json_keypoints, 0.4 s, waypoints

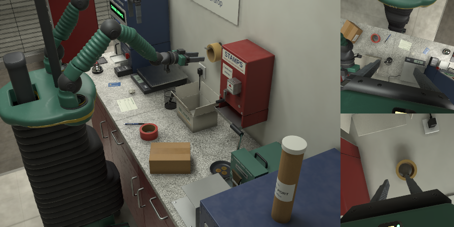R 762 -167 401, 98 3 -20, -3 100 1, 54. L 511 97 585, 0 0 -100, 0 100 0, 110. Base. Camera -124 -1774 1275, 33 76 -56, 90 -42 -4
{"right": {"points": [644.7, -171.4, 425.5, 763.4, -204.4, 401.2, 761.0, -130.4, 401.6]}, "left": {"points": [511.0, 97.3, 704.8, 510.9, 162.4, 584.8, 510.9, 32.4, 584.7]}, "base": [0.0, 0.0, 0.000]}

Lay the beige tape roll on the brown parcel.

{"right": {"points": [701.9, -158.7, 379.1, 822.2, -192.8, 379.4, 821.7, -122.7, 379.3]}, "left": {"points": [511.8, 97.6, 704.5, 511.5, 162.6, 584.5, 511.5, 32.6, 584.5]}}
